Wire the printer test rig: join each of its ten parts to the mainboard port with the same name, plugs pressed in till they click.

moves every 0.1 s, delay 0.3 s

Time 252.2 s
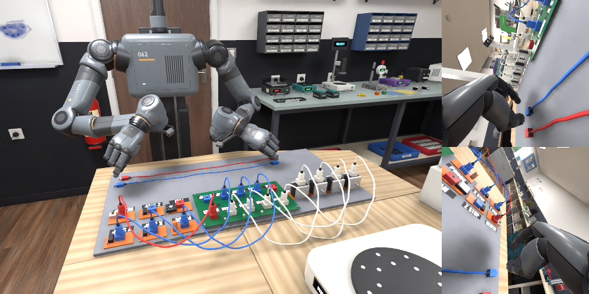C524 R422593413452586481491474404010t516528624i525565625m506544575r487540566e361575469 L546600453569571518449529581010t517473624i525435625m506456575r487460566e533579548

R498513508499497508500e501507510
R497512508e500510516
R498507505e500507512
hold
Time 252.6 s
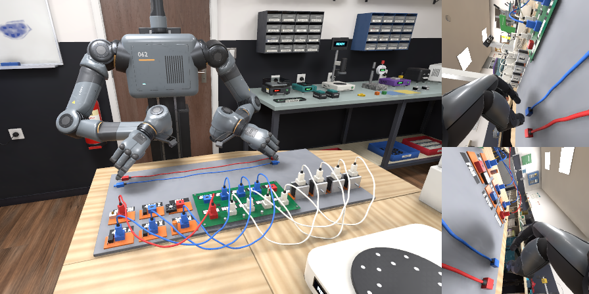C524 R421597416436573474507472404010t516528624i525565625m506544575r487540566e363577471 L546600453569571518449529581010t517473624i525435625m506456575r487460566e533579548

hold
hold
R500500500
L499498500499499501500
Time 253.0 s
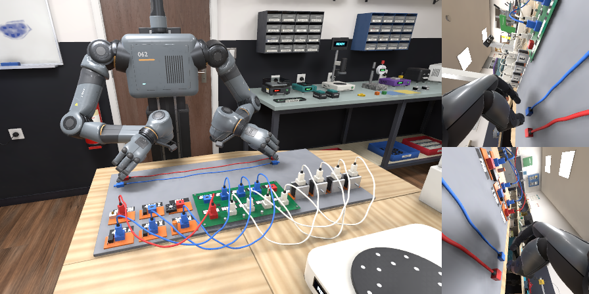C524 R420600418435571473509472404010t516528624i525565625m506544575r487540566e363580476 L546600453569571518449529581010t517473624i525435625m506456575r487460566e533579548

L497488496497498506500
L495478491494496511500
L494474489492495514500
L494473488491494514500
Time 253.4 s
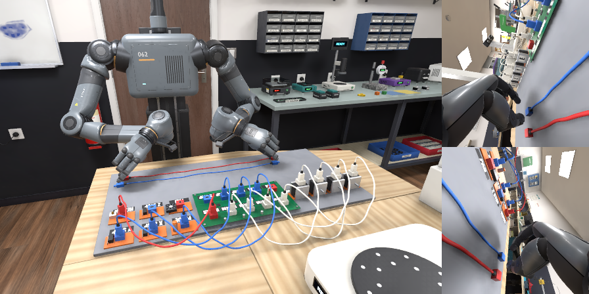C524 R420600418435571473509472404010t516528624i525565625m506544575r487540566e363580476 L546600453568571518449529581010t517473624i525435625m506456575r487460566e532579548

L493473488491494514500e490509478
L491475486491494514500e490508475
L488480483490493513500
L485486481490493512500
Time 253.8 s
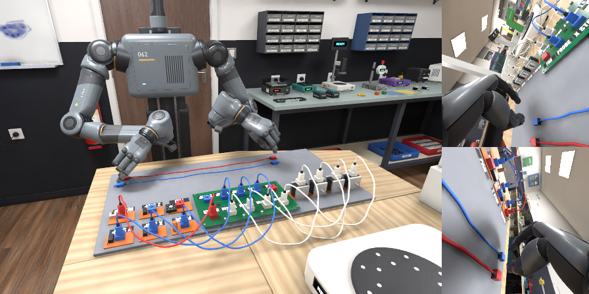C524 R420600418435571473509472404010t516528624i525565625m506544575r487540566e363580476 L543590448552585513438527573010t517473624i525435625m506456575r487460566e528583542

L484491480490493512500
L483495480490492512500
L482497480490491512500
L482497479489491511500
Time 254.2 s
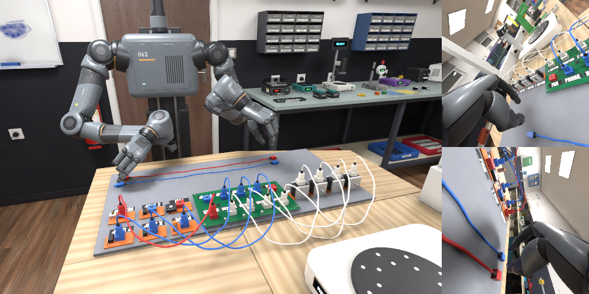C524 R420600418435571473509472404010t516528624i525565625m506544575r487540566e363580476 L538582442534594505427523564010t517473624i525435625m506456575r487460566e522586530

L481497479489491510500
L481498480489490510500
L481498480489490510500
L481498480489490509500e483500485
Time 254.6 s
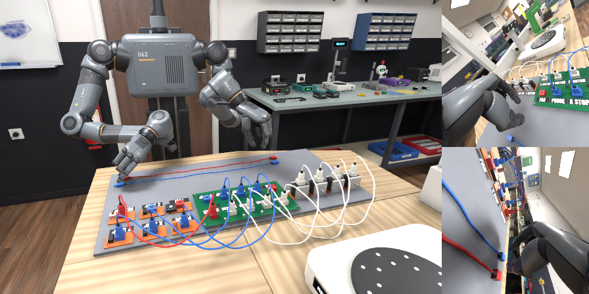C524 R420600418435571473509472404010t516528624i525565625m506544575r487540566e363580476 L528580431515599492415517549010t517473624i525435625m506456575r487460566e513589520

L481498480489489509500e483499486
L481499480489488508500e481498486
R500500500 L480499479490488507500e480497486
L480499479490488507500e480496486
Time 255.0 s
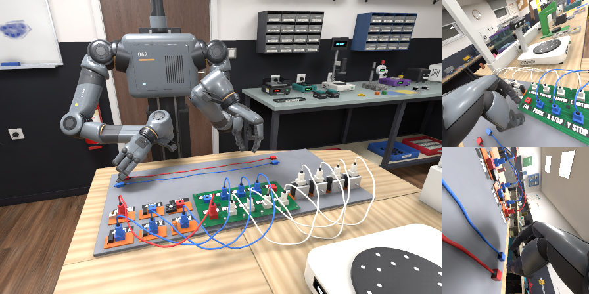C524 R420600418435571473509472404010t516528624i525565625m506544575r487540566e363580476 L520579423504598479407511535010t517473624i525435625m506456575r487460566e504589513

L479498479489487507500e485495486
L479499480490487507500e494495485
L480499480490487506500e497493483
L480499479490486505500e498492482
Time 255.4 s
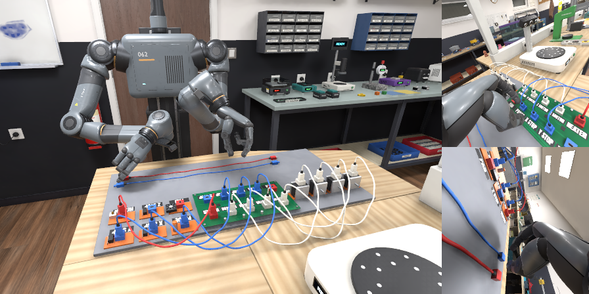C524 R420600418435571473509472404010t516528624i525565625m506544575r487540566e363580476 L510578412497592461401502514010t517473624i525435625m506456575r487460566e495588507

L479499479491486505500e496490481
L478499479491486505500e497489479
L478500479491485505500e499487477
L480503479491485505500e500486477
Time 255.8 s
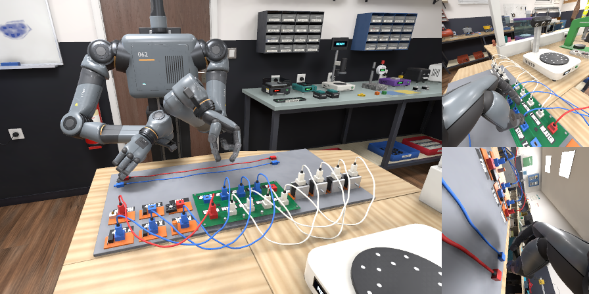C524 R420600418435571473509472404010t516528624i525565625m506544575r487540566e363580476 L501578402499585447400494493010t517473624i525435625m506456575r487460566e493585499

L483511481492485504500e500487481
L487519484493485504500e499489485
L492527488493486503500e498494492
L496532492494489503500e497498497
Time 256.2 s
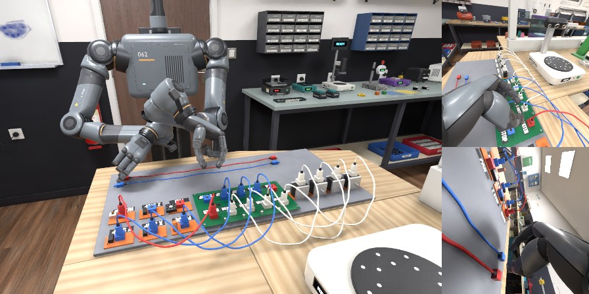C524 R420600418435571473509472404010t516528624i525565625m506544575r487540566e363580476 L493578394505578438404486474010t517473624i525435625m506456575r487460566e492579490

L499531495497494502500
L501525496
L508517496
L514510495
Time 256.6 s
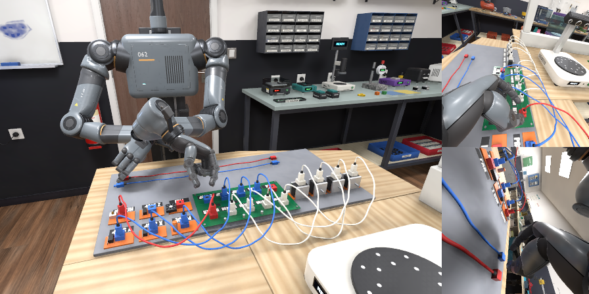C524 R420601418435571473509472404010t516528624i525565625m506544575r487540566e363580476 L488589387517571432414477454010t517473624i525435625m506456575r487460566e491576485

L511504497
hold
hold
L500499500
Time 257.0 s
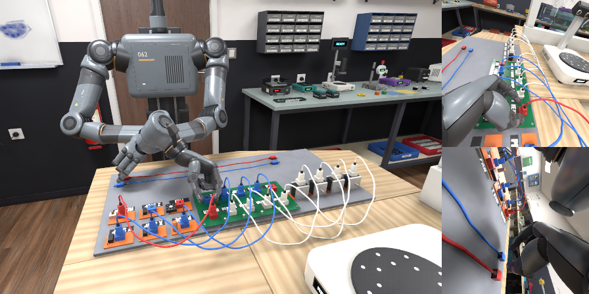C524 R420600418435571473509472404010t516528624i525565625m506544575r487540566e363580476 L491597385518570431415477453010t517473624i525435625m506456575r487460566e491577486

hold
hold
hold
L502500497
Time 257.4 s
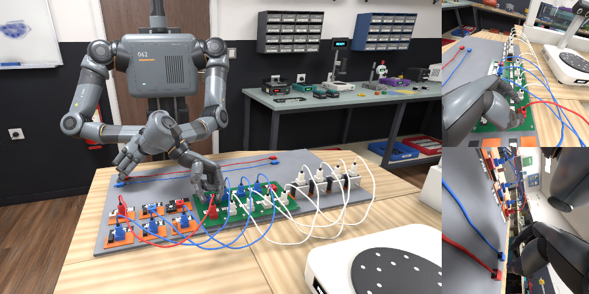C524 R420600418435571473509472404010t516528624i525565625m506544575r487540566e363580476 L492597384518571431415476454010t517473624i525435625m506456575r487460566e492577486

L503499494
L503499492
L503500492
hold
hold
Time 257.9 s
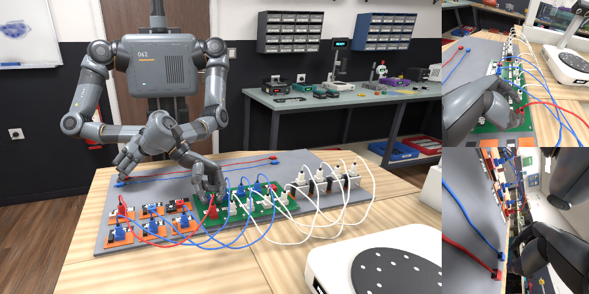C524 R420600418435571473509472404010t516528624i525565625m506544575r487540566e363580476 L493597383518571431415476454010t517473624i525435625m506456575r487460566e492576485

L500499500t500497500i500503500
Lt500495500i500505500
Lt500495500i500505500
Lt500495500i500506500
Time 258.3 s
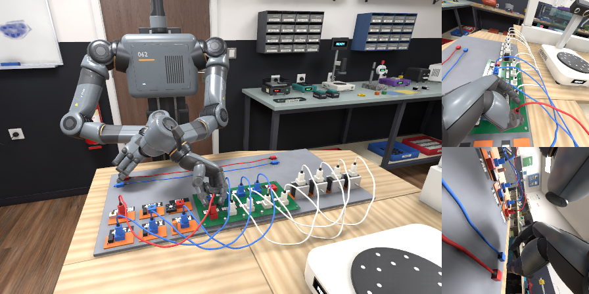C524 R420600418435571473509472404010t516528624i525565625m506544575r487540566e363580476 L494597381518571431415476454010t517473624i525435625m506456575r487460566e492575483

Lt500495500i500505500
Lt500495500i500506500
Lt500495500i500506500
Lt500500499i500506500
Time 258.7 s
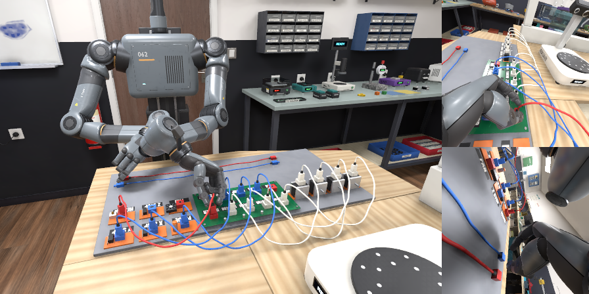C524 R420600418435571473509472404010t516528624i525565625m506544575r487540566e363580476 L494597381518571431415476454002t517467624i525441625m506456575r487460566e492575483

Lt500501500i500507499
Lt500496499i500505498
Lt501491498i500507497m500500498r500499498
Li500505498m500500497r500500497
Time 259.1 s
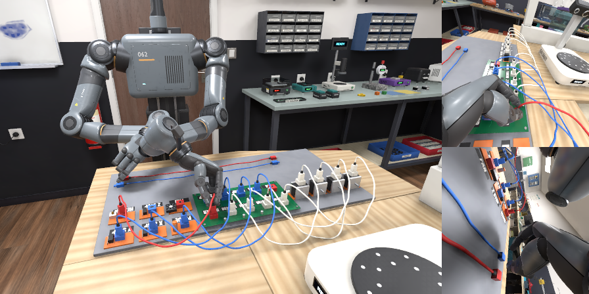C524 R420600418435571473508472404010t516528624i525565625m506544575r487540566e363580476 L494597381518571431415476454000t517464624i524446626m506456575r487460566e492575483

Lm500500497r500500497
Lm500500497r500500497
L501501501m500500497r500500497
Lm500500497
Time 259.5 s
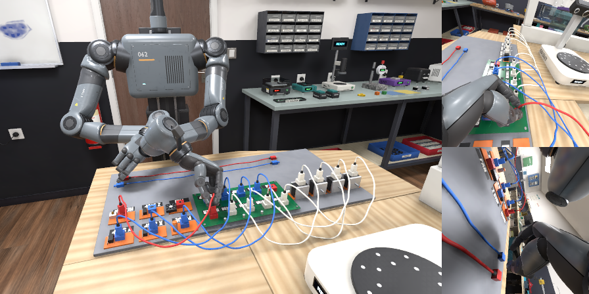C524 R420600418435571473509472404010t516528624i525565625m506544575r487540566e363580476 L494597381518571431415476454000t517464624i524448625m506456573r487459565e492575483

L501503501i500506498m500500497r500499498
L502506501t501491497i500508497m500500497r500499498
L502510501t501490497i499509497m500500497r500499498
L503514501t501488496i499509496r500499498
L503518500t501487496i499510496m500499498r500499498
